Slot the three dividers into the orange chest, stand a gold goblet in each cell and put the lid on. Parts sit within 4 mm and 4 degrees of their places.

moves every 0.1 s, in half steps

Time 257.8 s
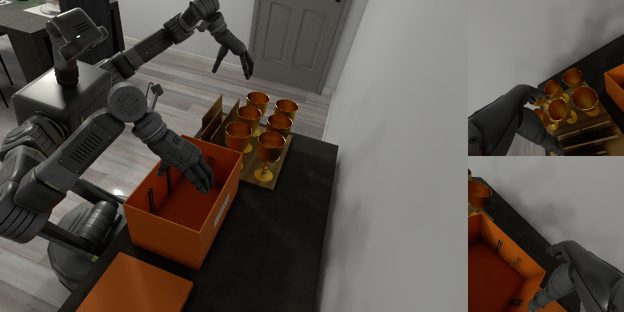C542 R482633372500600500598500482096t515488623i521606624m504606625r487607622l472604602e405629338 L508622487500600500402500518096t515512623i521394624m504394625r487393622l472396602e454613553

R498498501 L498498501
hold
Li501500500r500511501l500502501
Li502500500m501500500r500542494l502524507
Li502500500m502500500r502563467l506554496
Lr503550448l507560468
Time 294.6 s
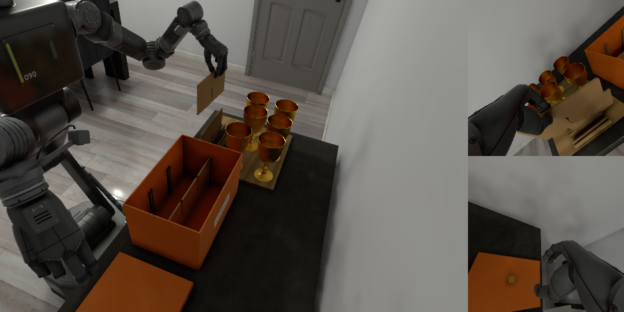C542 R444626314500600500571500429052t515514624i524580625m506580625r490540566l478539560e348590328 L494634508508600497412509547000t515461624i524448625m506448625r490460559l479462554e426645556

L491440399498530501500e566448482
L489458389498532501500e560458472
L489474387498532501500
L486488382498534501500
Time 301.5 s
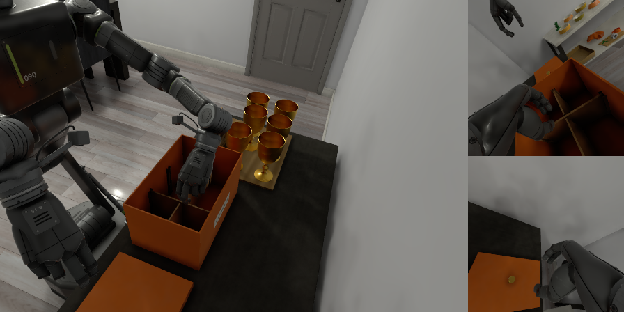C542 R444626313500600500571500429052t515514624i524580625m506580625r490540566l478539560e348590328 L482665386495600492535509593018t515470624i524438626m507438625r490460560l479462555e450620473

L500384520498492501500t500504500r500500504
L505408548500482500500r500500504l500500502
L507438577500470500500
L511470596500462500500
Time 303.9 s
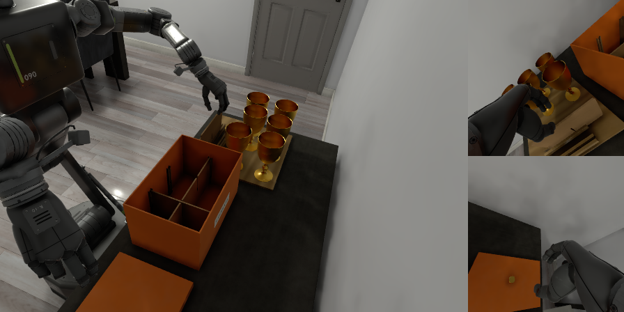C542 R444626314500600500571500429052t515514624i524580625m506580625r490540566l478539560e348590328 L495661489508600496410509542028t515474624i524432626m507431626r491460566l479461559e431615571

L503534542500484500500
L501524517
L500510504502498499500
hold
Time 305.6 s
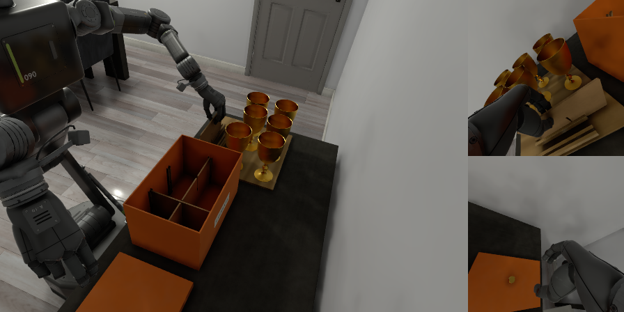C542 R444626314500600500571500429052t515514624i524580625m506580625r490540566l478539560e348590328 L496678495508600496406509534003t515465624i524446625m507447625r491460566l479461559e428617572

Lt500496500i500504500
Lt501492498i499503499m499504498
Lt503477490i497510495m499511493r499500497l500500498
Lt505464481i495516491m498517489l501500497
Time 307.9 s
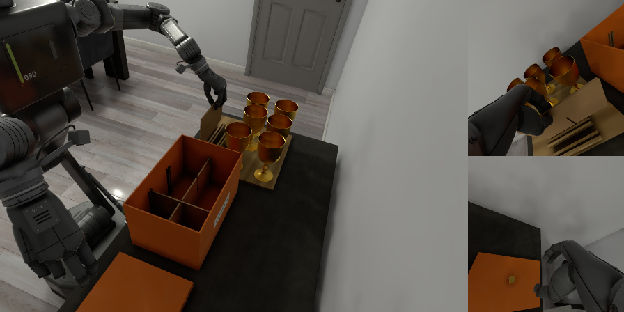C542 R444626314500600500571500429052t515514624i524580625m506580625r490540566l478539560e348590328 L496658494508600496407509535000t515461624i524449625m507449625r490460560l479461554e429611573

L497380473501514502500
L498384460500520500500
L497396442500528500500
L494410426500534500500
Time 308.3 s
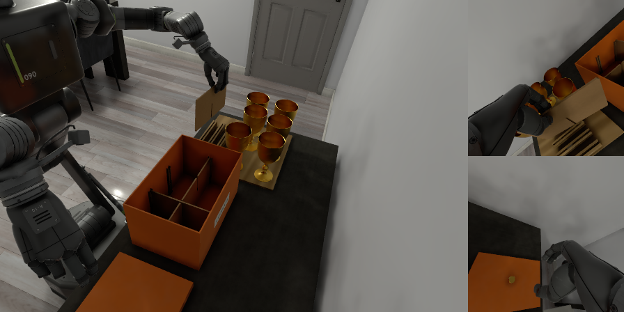C542 R444626314500600500571500429052t515514624i524580625m506580625r490540566l478539560e348590328 L496638487507600496412509546000t515461624i524449625m507449625r490460560l479461554e435611568

L494432415500538500500
L495452413500540500500
L494468411500542500500e550510433
L493478414499542498500
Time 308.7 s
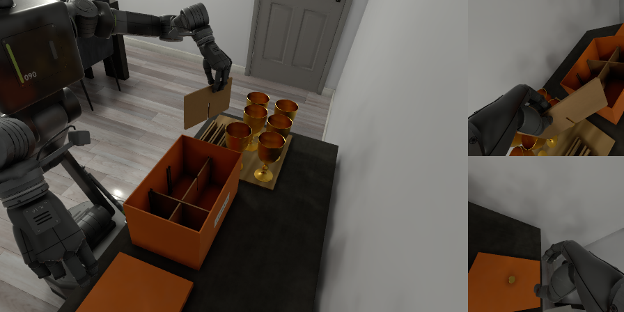C542 R444626313500600500571500429052t515514624i524580625m506580625r490540566l478539560e348590328 L495627468506600494430508571000t515461624i524449625m507449625r490460560l479461554e446614555

L493488414499542498500
L493494414499542498500
L494498411500542500500
L494498411500542500500
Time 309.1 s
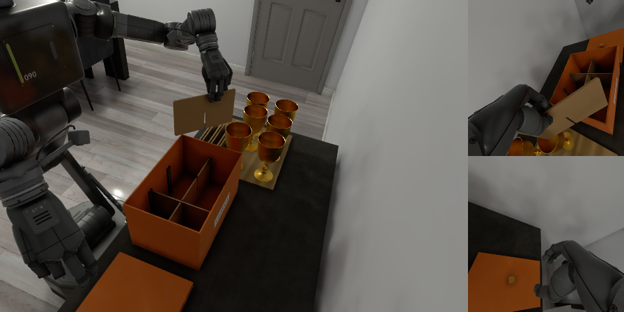C542 R444626313500600500571500429052t515514624i524580625m506580625r490540566l478539560e348590328 L494626450504600493453508588000t515461624i524449625m507449625r490460560l479461554e453616540

L495498413500540500500
L494498415499540498500
L493498414497540499500
L493498414497542499500
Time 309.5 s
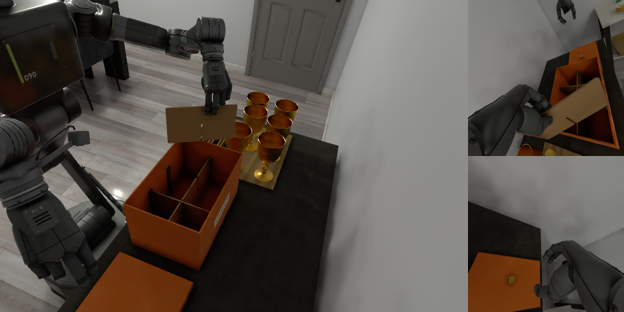C542 R444626313500600500571500429052t515514624i524580625m506580625r490540566l478539560e348590328 L493626434502600492476508597000t515461624i524449625m507449625r490460560l479461554e458616524

L494502411500542500500
L494506411500540500500
L495510422499532498500
L494510441499524498500
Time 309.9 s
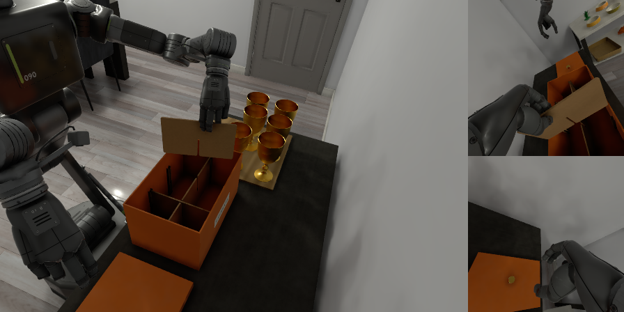C542 R444626313500600500571500429052t515514624i524580625m506580625r490540566l478539560e348590328 L492628415500600492505508600000t515461624i524449625m507449625r490460560l479461554e460614505

L498506470
L499500492
L500498504498500501500
hold
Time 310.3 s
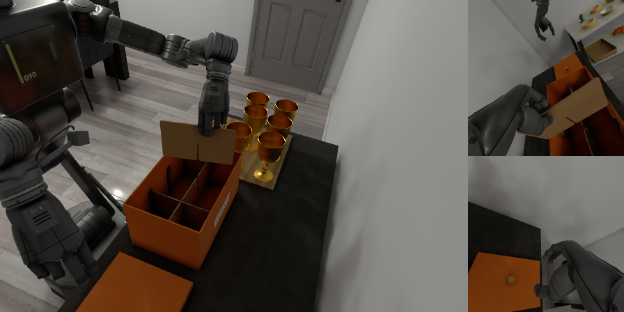C542 R444626313500600500571500429052t515514624i524580625m506580625r490540566l478539560e348590328 L492629412500600492509508599000t515461624i524449625m507449625r490460560l479461554e460613501

hold
L500514504497500499500
L498532505496500500500
L498544505498506501500
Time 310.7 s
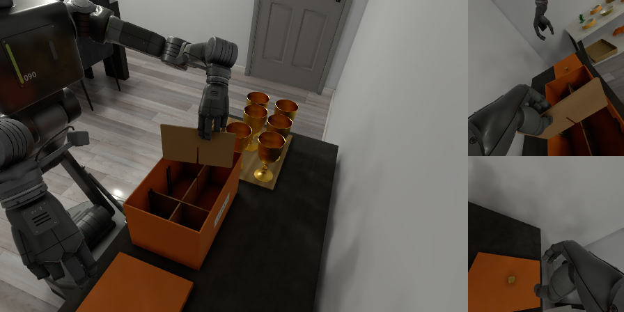C542 R444626313500600500571500429052t515514624i524580625m506580625r490540566l478539560e348590328 L492633413500599490509510599000t515461624i524449625m507449625r490460560l479461554e460616502

L498546501498516501500
L497544497500528500500
L497540497500534500500
L497534497500530500500
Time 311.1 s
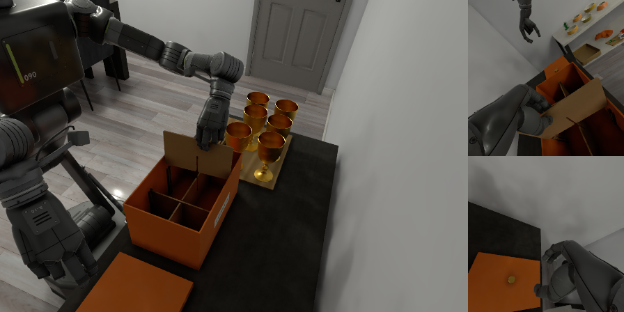C542 R444626313500600500571500429052t515514624i524580625m506580625r490540566l478539560e348590328 L492641412498600490525510596000t515461624i524449625m507449625r490460560l479461554e459619498

L497530499500520500500
L498518501499510498500
hold
hold
hold
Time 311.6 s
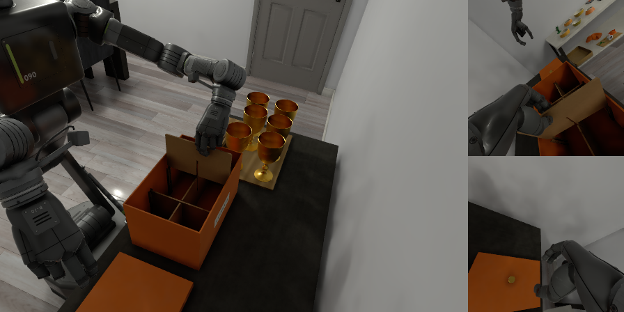C542 R444626313500600500571500429052t515514624i524580625m506580625r490540566l478539560e348590328 L492645411497599490534510594000t515461624i524449625m507449625r490460560l479461554e458620496

hold
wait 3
L498496505
hold
hold
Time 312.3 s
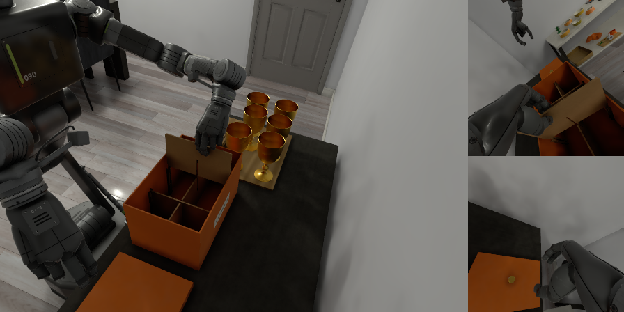C542 R444626313500600500571500429052t515514624i524580625m506580625r490540566l478539560e348590328 L492645412498599490533510594000t515461624i524449625m507449625r490460560l479461554e458620496

hold
L499510503501500502500
L498520501501502502500
L498530501
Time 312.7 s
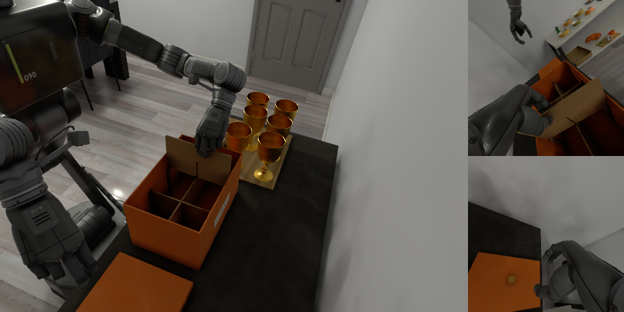C542 R444626313500600500571500429052t515514624i524580625m506580625r490540566l478539560e348590328 L492648411497600491534510593000t515461624i524449625m507449625r490460560l479461554e458620496

L498534501
L499546503
L499556503e493520503
L498564505
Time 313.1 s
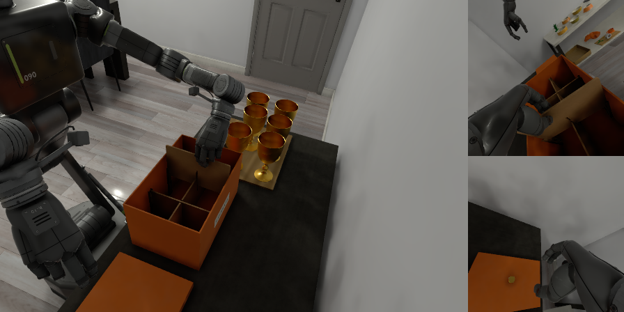C542 R444626313500600500571500429052t515514624i524580625m506580625r490540566l478539560e348590328 L491658411497600491534510593000t515461624i524449625m507449625r490460560l479461554e456624496

L500566504
L499564503
L499564503
L499558503
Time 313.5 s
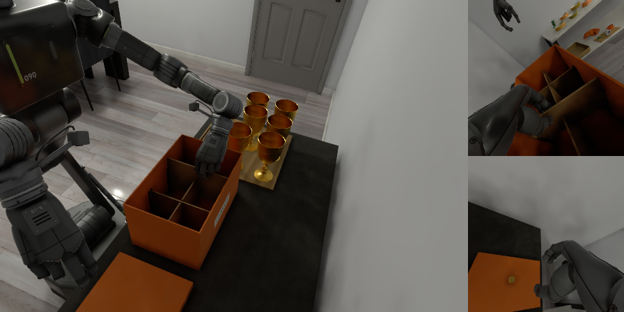C542 R444626313500600500571500429052t515514624i524580625m506580625r490540566l478539560e348590328 L492672411496600491534510593000t515461624i524449625m507449625r490460560l479461554e454629495

L499552503
L497542503
L497532503
L499516503
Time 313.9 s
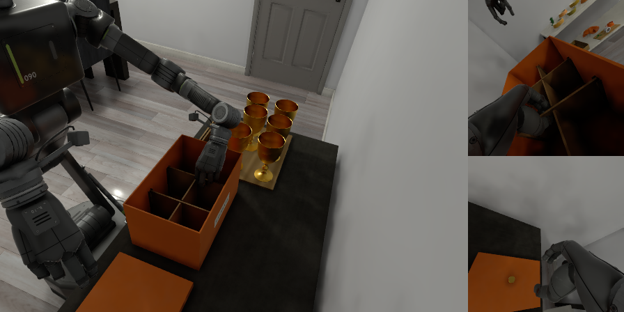C542 R444626313500600500571500429052t515514624i524580625m506580625r490540566l478539560e348590328 L491680411497600491534510593000t515461624i524449625m507449625r490460560l479461554e452633494

hold
hold
hold
Lt504471486i495514493m498515491l500501500
L499498503t501490496i498505498m499505497l500501500
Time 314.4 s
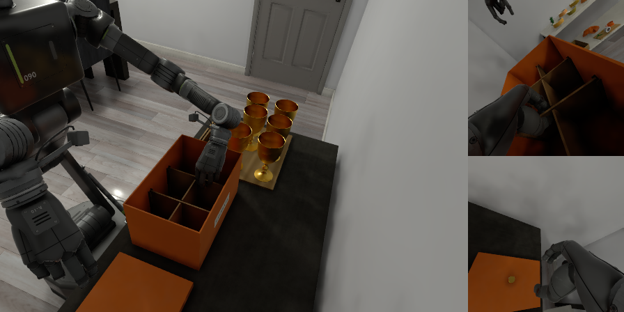C542 R444626313500600500571500429052t515514624i524580625m506580625r490540566l478539560e348590328 L491680411497600491534510593000t515461624i522448625m507448625r490460560l479462554e452633494

Lt500501500i502500500m500499500l500499500
L499492503t500501500i505499500m500499500l500499500
L499470503t500501500i502498500m500499500
L499442503t500501500i501498500m500498500
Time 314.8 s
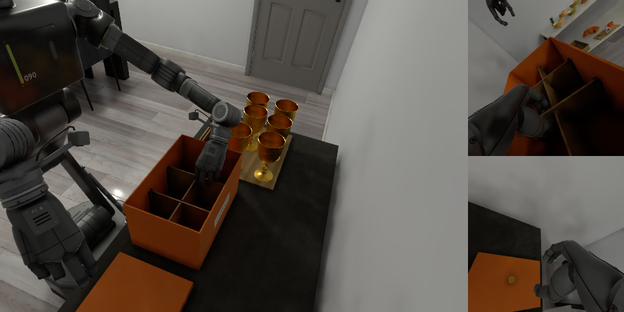C542 R444626313500600500571500429052t515514624i524580625m506580625r490540566l478539560e348590328 L491677411497600491534510593003t515464624i525446625m506446625r490460560l479461554e452632494

L499410503t500505500i500494500m500493500r500500501l501500501
L500390504t500511500i500489500m500487500r500500502l500500503
L499380509500496500500t500511500i499487500m500487500r500501503e523450514
L503386516497492499500t500507500r500500502l500500503
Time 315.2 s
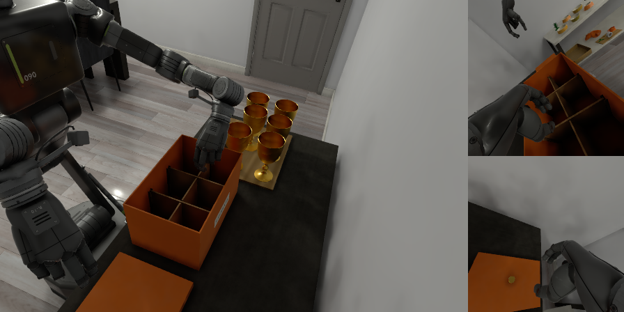C542 R444626313500600500571500429052t515514624i524580625m506580625r490540566l478539560e348590328 L492659412497600491533510594023t515473624i524436625m507434625r490460562l478461557e456625496

L509410535495482498500r500500502
L513440555491470499500r500500502l501500502
L516470567488464498500r500500502
L519486568488462497500r500500502
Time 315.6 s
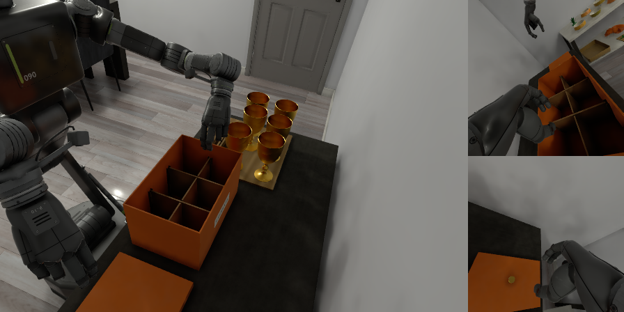C542 R444626313500600500571500429052t515514624i524580625m506580625r490540566l478539560e348590328 L494645420501599485517514598029t515476624i524431625m507431625r490460565l479461559e457624510

L518496566488462497500
L518498566488462498500
L518500566488462498500
L517500565488462497500
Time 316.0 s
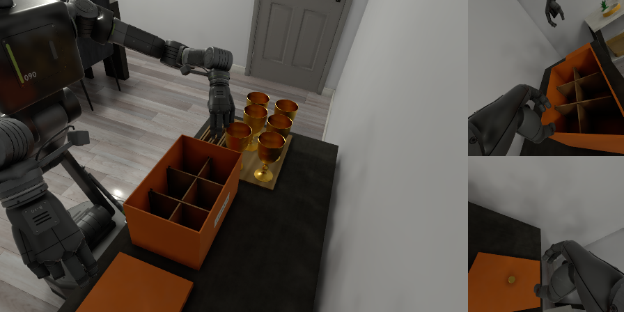C542 R444626313500600500571500429052t515514624i524580625m506580625r490540566l478539560e348590328 L498645433507597478491522597030t515476624i524431625m507431625r490460566l479461559e453629527

L517500565488462497500
L517498565488464497500
L517498565488464497500e469498570
L517500565488462497500
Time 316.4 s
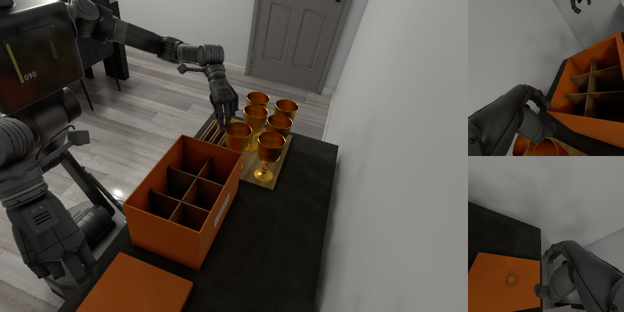C542 R444626313500600500571500429052t515514624i524580625m506580625r490540566l478539560e348590328 L503645447517595473465532588030t515476624i524431625m507431625r490460566l479461559e447630541

L517500565490462498500
L517500565490462498500
L517500565488462497500
L516504563488462497500
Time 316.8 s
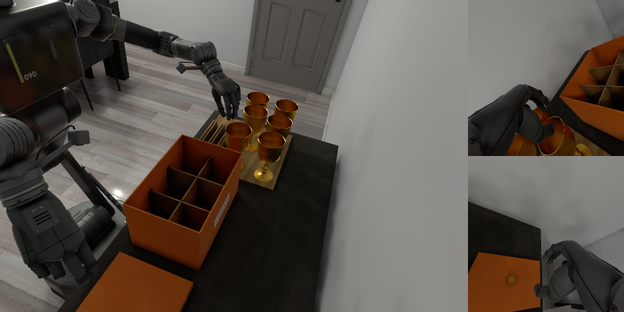C542 R444626313500600500571500429052t515514624i524580625m506580625r490540566l478539560e348590328 L506645458525592471446538575030t515476624i524431625m507431625r490460566l479461559e440630553

L516520563490464498500
L514538557490466498500
L508550538493478499500
L503548518497488499500
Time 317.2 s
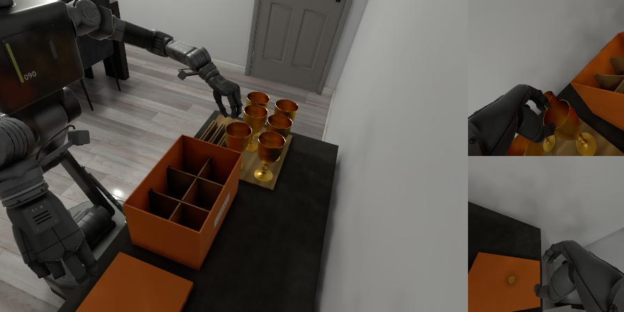C542 R444626314500600500571500429052t515514624i524580625m506580625r490540566l478539560e348590328 L510653469533590471432544559030t515476624i524431625m507431625r490460566l479461559e433633560

L500530504
L498512501
hold
hold
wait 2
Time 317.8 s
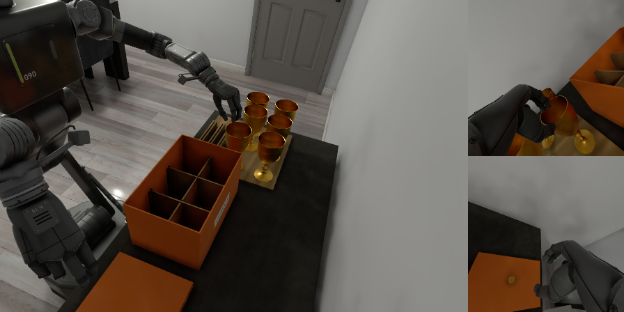C542 R444626313500600500571500429052t515514624i524580625m506580625r490540566l478539560e348590328 L510656469533590472431544558030t515476624i524431625m507431625r490460566l479461559e431634560

hold
L497498499
hold
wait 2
L498520501t500498500i500501500m500503500
